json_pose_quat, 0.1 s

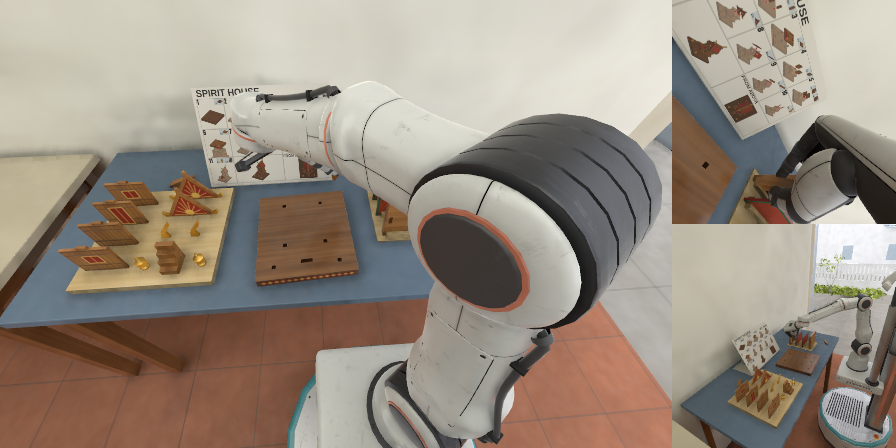R 590 117 158, 4 -58 -81, 100 -2 6, 3, tips 23 48 176, 22 82 179, 10 64 89, -15 61 79, -31 59 72. Base. Head -4 51. Camera 17 151 615, 63 -4 -78, -7 -100 0
{"arm": {"position": [0.590, 0.117, 0.158], "rotation": [0.236, 0.685, 0.660, -0.197], "gripper": 0.003, "thumb": [0.023, 0.048, 0.176], "index": [0.022, 0.082, 0.179], "middle": [0.010, 0.064, 0.089], "ring": [-0.015, 0.061, 0.079], "little": [-0.031, 0.059, 0.072]}, "base": [0.000, 0.000, 0.000], "head": [-0.069, 0.889]}

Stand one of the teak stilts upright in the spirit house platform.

{"arm": {"position": [0.598, 0.163, 0.126], "rotation": [0.272, 0.659, 0.658, -0.243], "gripper": 0.000, "thumb": [0.025, 0.067, 0.170], "index": [0.025, 0.062, 0.171], "middle": [0.009, 0.064, 0.089], "ring": [-0.015, 0.062, 0.079], "little": [-0.030, 0.059, 0.072]}}
